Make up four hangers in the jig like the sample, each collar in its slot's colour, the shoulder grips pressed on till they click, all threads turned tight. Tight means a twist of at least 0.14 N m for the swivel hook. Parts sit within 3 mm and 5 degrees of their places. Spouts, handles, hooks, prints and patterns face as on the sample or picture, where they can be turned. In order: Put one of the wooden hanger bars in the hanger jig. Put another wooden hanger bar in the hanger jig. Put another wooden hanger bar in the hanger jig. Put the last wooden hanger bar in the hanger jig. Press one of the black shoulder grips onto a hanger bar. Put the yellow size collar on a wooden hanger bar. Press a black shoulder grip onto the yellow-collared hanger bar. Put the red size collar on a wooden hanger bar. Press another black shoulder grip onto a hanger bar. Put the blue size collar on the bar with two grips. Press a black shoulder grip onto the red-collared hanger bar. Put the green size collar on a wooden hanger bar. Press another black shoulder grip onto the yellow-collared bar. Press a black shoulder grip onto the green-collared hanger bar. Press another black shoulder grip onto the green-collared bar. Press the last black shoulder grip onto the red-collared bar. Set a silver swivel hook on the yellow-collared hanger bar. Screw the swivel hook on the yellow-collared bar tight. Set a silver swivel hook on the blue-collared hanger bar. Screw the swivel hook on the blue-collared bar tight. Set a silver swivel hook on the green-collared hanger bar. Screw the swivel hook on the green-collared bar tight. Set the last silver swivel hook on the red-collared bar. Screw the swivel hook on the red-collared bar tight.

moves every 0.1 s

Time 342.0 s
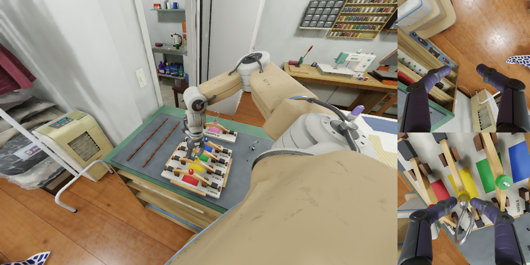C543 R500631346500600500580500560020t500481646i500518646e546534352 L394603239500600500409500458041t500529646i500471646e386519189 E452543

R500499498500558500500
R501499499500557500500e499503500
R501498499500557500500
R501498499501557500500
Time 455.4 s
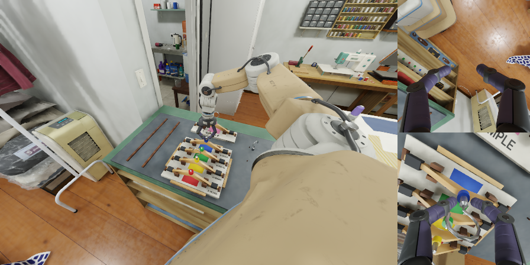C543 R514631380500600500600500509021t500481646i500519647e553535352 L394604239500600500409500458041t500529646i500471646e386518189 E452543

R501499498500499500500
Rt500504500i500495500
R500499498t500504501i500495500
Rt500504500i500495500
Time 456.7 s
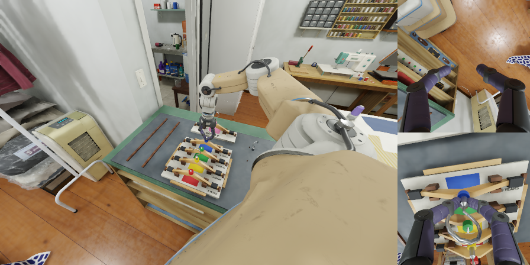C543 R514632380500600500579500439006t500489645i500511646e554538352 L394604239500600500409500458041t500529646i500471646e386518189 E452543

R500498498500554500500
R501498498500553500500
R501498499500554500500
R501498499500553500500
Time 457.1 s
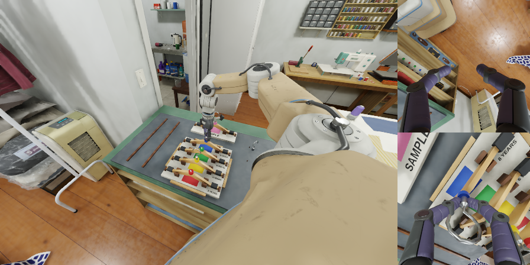C543 R514632380500600499514499401006t500489645i500511646e555541352 L394604239500600500409500458041t500529646i500471646e386518189 E452543

R500498499500553499500e495502499
R500498498500553499500
R500498498500553500500e497498500
R501499498501553500500
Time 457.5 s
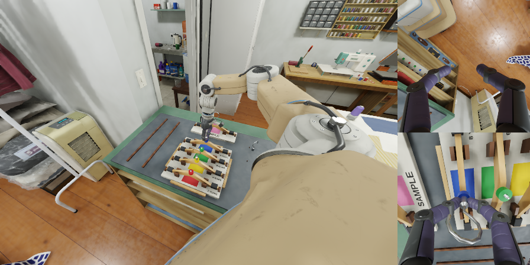C543 R514632380500600499442500418006t500489645i500511646e555541352 L394604239500600500409500458041t500529646i500471646e386519189 E452543

R501498498501554500500e498500501
R501498498500555500500
R500498498500554500500
R500498498500553500500e496497500
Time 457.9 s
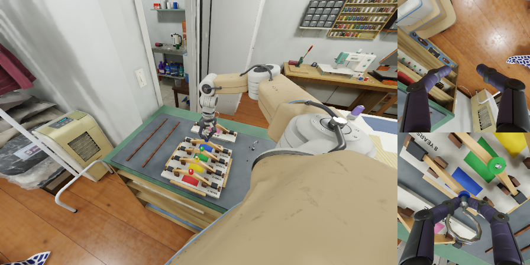C543 R514632380500600500402500481006t500489645i500511646e555542352 L394603239500600500409500458041t500529646i500471646e386518189 E452543

R500498498500553500500
R500498498500554500500
R501499497500553500500e496501501
R500498498500553500500
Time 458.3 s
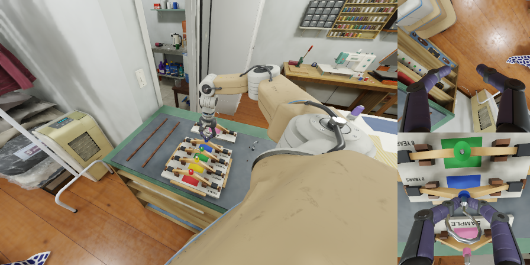C543 R514633380500600500416500554006t500489645i500511646e555542352 L394604239500600499409500458041t500529646i500471646e386519189 E452543

R500498498500554500500
R500498498500553500500e496499501
R500497498500547500500
R500498498500541500500
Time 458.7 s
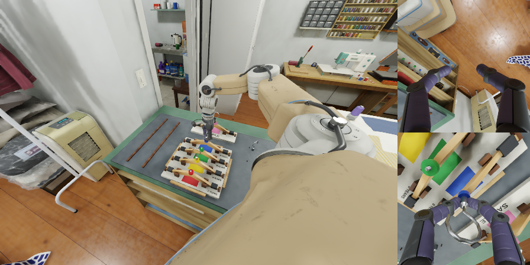C543 R514632380500600500473500596006t500489645i500511646e555541352 L394604239500600499409500458041t500529646i500471646e386519189 E452543

R501498498500525500500
hold
R500498498500502500500
hold
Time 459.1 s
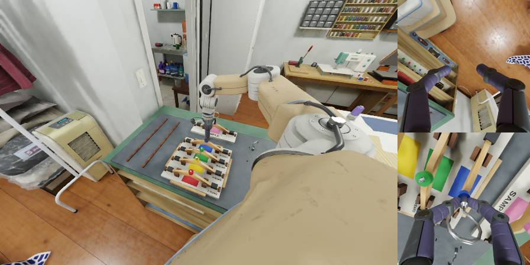C543 R514632380500600500496500600006t500489645i500511646e555542352 L394604239500600500409500458041t500529646i500471646e386519189 E452543

hold
Rt500523487i500464477
R500497498t500508496i500486494
Rt500499500i500501500
Rt500497500i500503500
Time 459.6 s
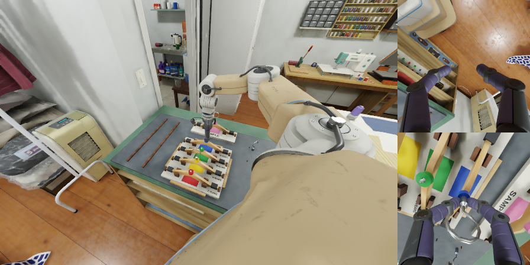C543 R514632380500600500496500600008t500487645i500512646e555542352 L394604239500600500409500458041t500529646i500471646e386519189 E452543

Rt500497500i500504500
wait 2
Rt500498500i500502500
Ri500502500
Rt500498501
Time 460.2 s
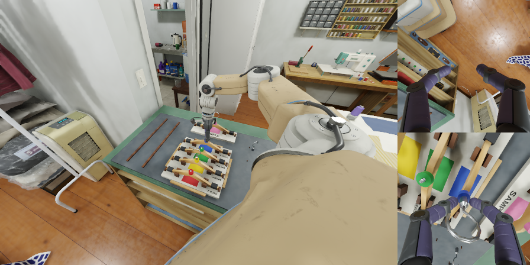C543 R514632380500600500496500600018t500483645i500517646e555542352 L394604239500600500409500458041t500529646i500471646e386519189 E452543

R500497498500497500500i500502500
R500497498500483500500t500499501
R500497498500466500500
R501498499500453500500
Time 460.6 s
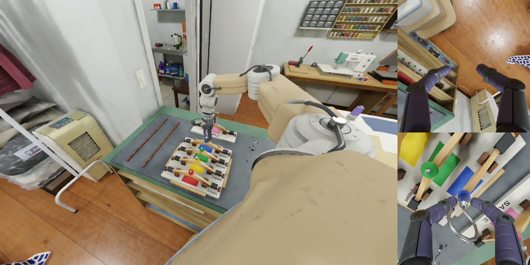C543 R514632380500600500465500594021t500481646i500519646e555542352 L394604239500600500409500458041t500529646i500471646e386519189 E452543

R501498499500447500500e495494500
R500498498500443500500
R500498498500443500500
R500498498500443500500
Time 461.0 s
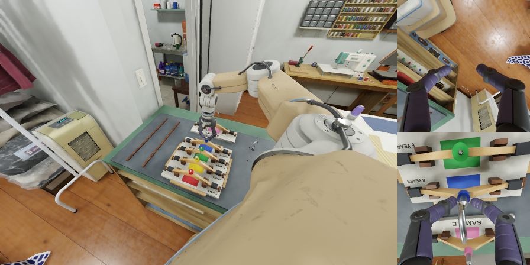C543 R514631380500600499408500540021t500481646i500519646e554539352 L394604239500600500409500458041t500529646i500471646e386518189 E452543

R501498498500444500500e494493500
R500499498500442500500
R500498498500442501500
R500498498500443501500
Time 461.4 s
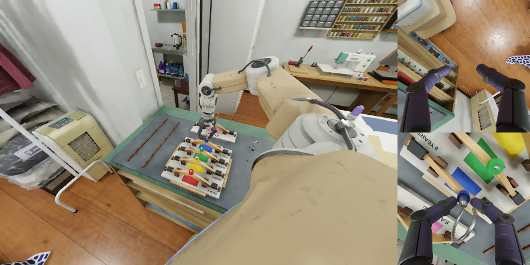C543 R514632380500600499408500461021t500481646i500519646e554537352 L394604239500600500409500458041t500529646i500471646e386519189 E452543

R501498498501443500500
R500498498501442500500
R500498499500443500500
R500498499500442500500e495502500
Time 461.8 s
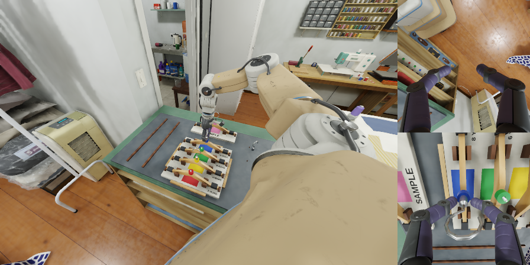C543 R514632380500600500466500406021t500481646i500519646e553535352 L394604239500600500409500458041t500529646i500471646e386519189 E452543

R500498499500442500500
R501498498500444500500
R500498498500443500500
R500498498500442500500e497503501
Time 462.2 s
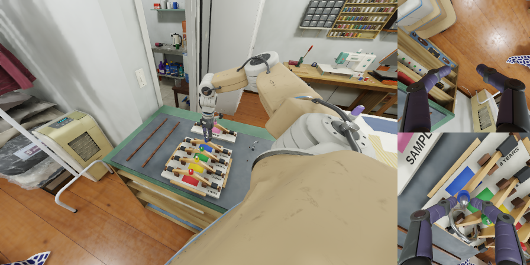C543 R514631380500600499544499410021t500481646i500519646e552534352 L394603239500600500409500458041t500529646i500471646e386518189 E452543

R500498498500442500500
R501499498500442501500e499504500
R501499498500443501500
R501498498501443500500
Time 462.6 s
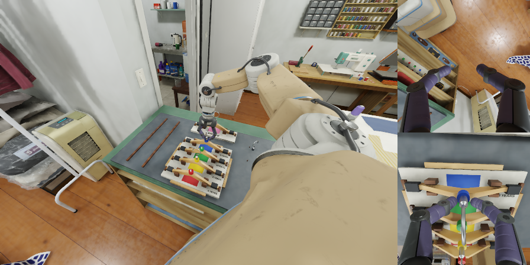C543 R514631380500600499596500471021t500481646i500519646e553535352 L394603239500600500409500458041t500529646i500471646e386518189 E452543

R500497498501443500500e496500500
R500498498500443500500
R501499499500443500500e496503500
R500498499500448501500
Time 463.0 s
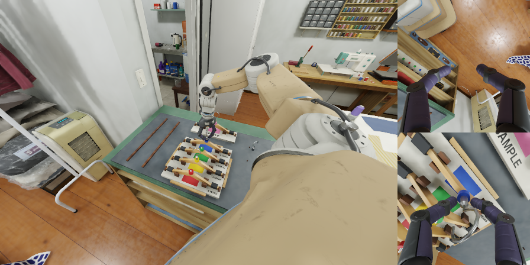C543 R514631380500600500587500549021t500481646i500519646e553535352 L394604239500600500409500458041t500529646i500471646e386518189 E452543

R501498498500457500500
R500498498500473500500
R500498498
hold
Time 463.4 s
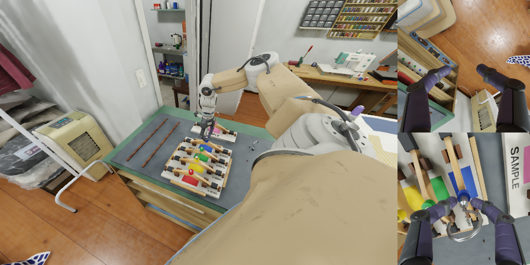C543 R514631380500600500567500574021t500481646i500519646e553534352 L394604239500600500409500458041t500529646i500471646e386518189 E452543

hold
R501498499500499500500t500506500i500496501
hold
R500498498501499500500t500506500i500495500
R500499498t500506500i500494500
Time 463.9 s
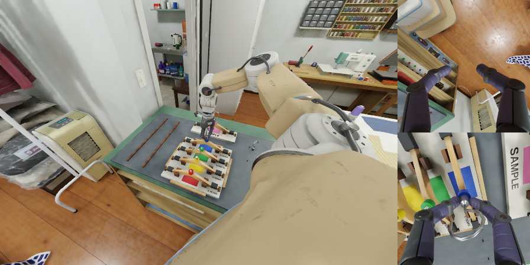C543 R514631380500600500566500575012t500487646i500515647e553534352 L394604239500600500409500458041t500529646i500471646e386518189 E452543

Rt500503500i500497500
R500500498500503500500t500512494i500481491
R500500498500517500500t500524486i500464478
R500499499500533500500t500532478i500454465
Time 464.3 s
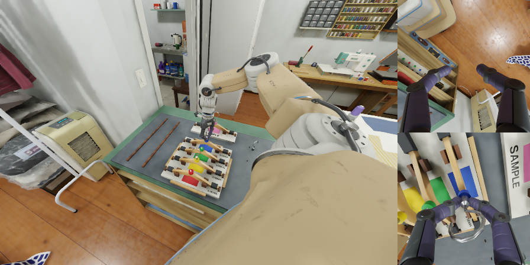C543 R514632380500600500573500569007t500490646i500513646e553535352 L394604239500600500409500458041t500529646i500471646e386518189 E452543

R501498499500547500500t500531479i500455466
R501498499500553500500
R501498498500557500500i500454466
R501499498500557500500
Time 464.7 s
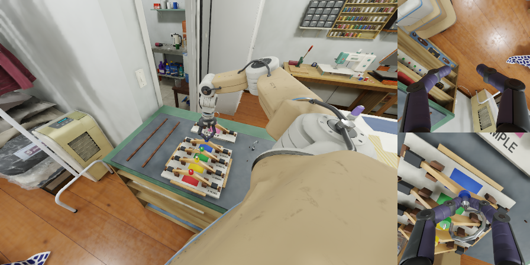C543 R514632380500600500600500503006t500491645i500513646e554537352 L394604239500600500409500458041t500529646i500471646e386518189 E452543

R501499498500557500500
R501499498500557500500
R501499498500558500500
R501498498500557500500e498504500
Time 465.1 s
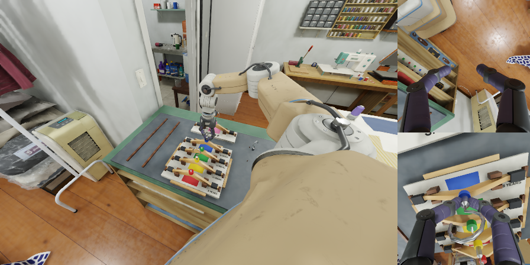C543 R514632380500600500571500430006t500491645i500513646e555540352 L394604239500600500409500458041t500529646i500471646e387518189 E452543

R501498498500557500500
R501498498500557500500
R501499498500558500500e497503501
R501499498500557500500
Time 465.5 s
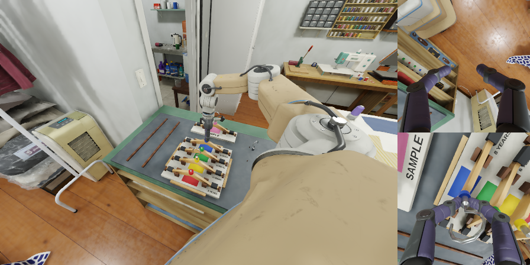C543 R514632380500600500497500400006t500491645i500513646e555541352 L394604239500600500409500458041t500529646i500471646e386518189 E452543

R501498498500556499500e495500500
R501498498500557500500e496498501
R500498498500558500500
R500498498500558500500e497502500
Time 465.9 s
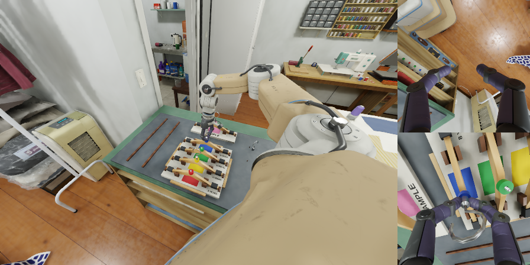C543 R515632380500600500425500433006t500491645i500513646e555541352 L394604239500600500409500458041t500529646i500471646e386518189 E452543

R500498498500557500500e496500501
R500498498500557500500
R500498499500557500500e495498501
R500498498500557500500
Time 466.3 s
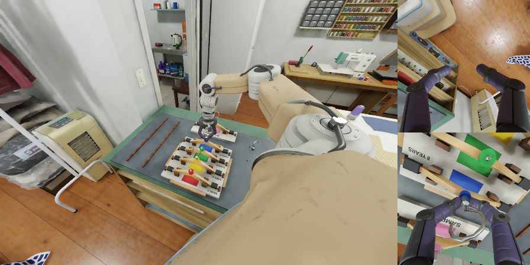C543 R515632380500600500400500508006t500491645i500513646e555541352 L394603239500600500409500458041t500529646i500471646e386518189 E452543

R500498498500558500500
R501499498500558499500e496500499
R500498498500558499500
R499498498500556500500
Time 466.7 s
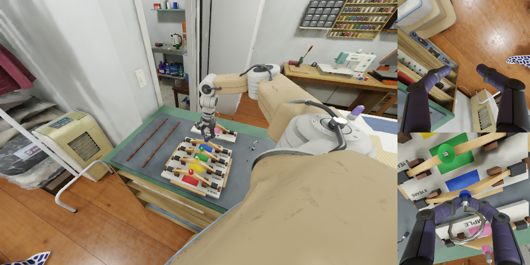C543 R514632380500600500437500578006t500491645i500513646e555541352 L394604239500600500409500458041t500529646i500471646e386518189 E452543

R500498498500552500500
R501498498500544500500
R500498498500526500500
R500498498
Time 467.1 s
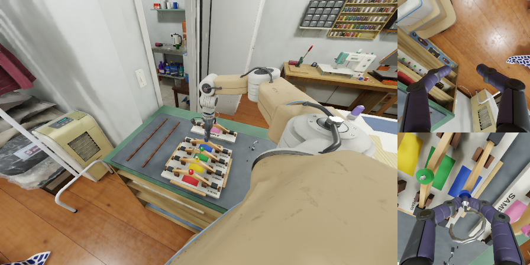C543 R514632380500600500492500600005t500491645i500513646e556543352 L394604239500600500409500458041t500529646i500471646e386518189 E452543

hold
R500498498500500500500
Rt500524486i500463477
Rt500508496i500486494
R500497498t500499500i500501500
Rt500497500i500503500
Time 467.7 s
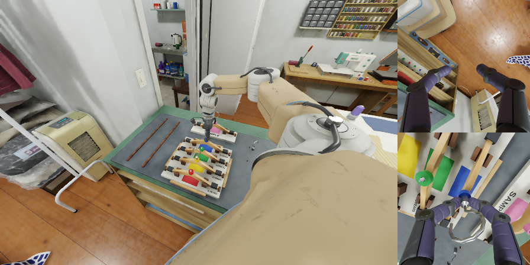C543 R514632380500600500494500600008t500489645i500514647e556544352 L394604239500600500409500458041t500529646i500471646e386518189 E452543

Rt500496500i500504500
Rt500493500i500505500
Ri500503500
Ri500501500
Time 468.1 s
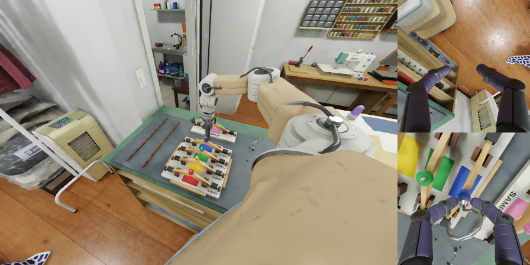C543 R514632380500600500494500600020t500482646i500519647e556543352 L394604239500600500409500458041t500529646i500471646e386518189 E452543

hold
hold
R501497498500497500500
R501497498501483500500e496494502
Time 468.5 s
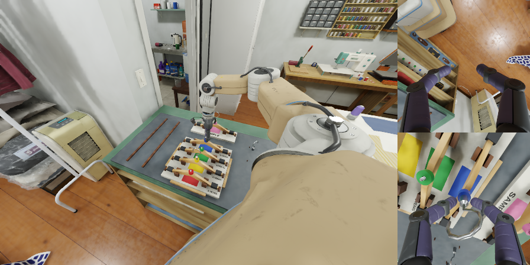C543 R514631380500600500490500600021t500481646i500519647e556543352 L394604239500600500409500458041t500529646i500471646e386518189 E452543

R500498498501467500500
R500498498500453500500e494491501
R500498498500446500500
R500498499500443500500
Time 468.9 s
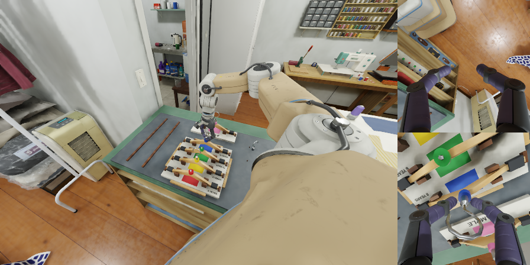C543 R514631380500600500430500571021t500481646i500519647e555540352 L394604239500600500409500458041t500529646i500471646e386518189 E452543

R501498498500443500500e495493500
R501498498500442500500
R500498498500442500500
R500498498500443500500
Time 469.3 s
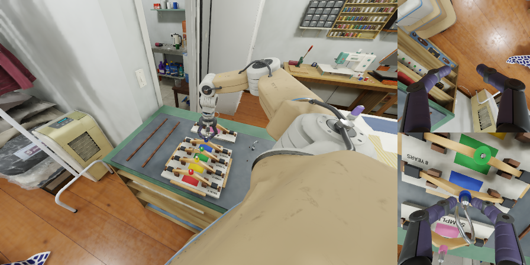C543 R514631380500600500400500497021t500481646i500519647e554537352 L394604239500600500409500458041t500529646i500471646e386518189 E452543

R500498499500442500500
R500498499501443500500
R500498498501443500500
R500498498500443500500
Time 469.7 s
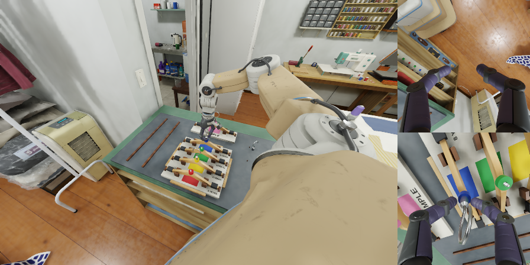C543 R514631380500600500434500425021t500481646i500519647e554536352 L394604239500600500409500458041t500529646i500471646e386518189 E452543

R500498498500442500500
R501499498500443500500
R501498498500442500500e496502500
R501498498500443500500
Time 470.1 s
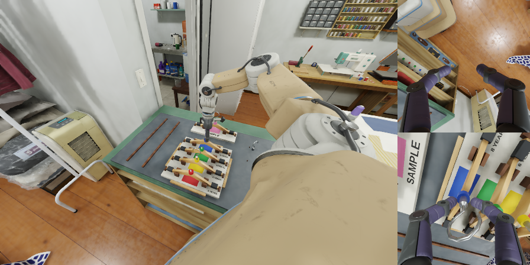C543 R514631380500600499509499400021t500481646i500519647e553535352 L394604239500600500409500458041t500529646i500471646e386518189 E452543

R501498498501443500500
R500498499501442500500e496502500
R500498498500443500500
R501499498500443500500e496501500
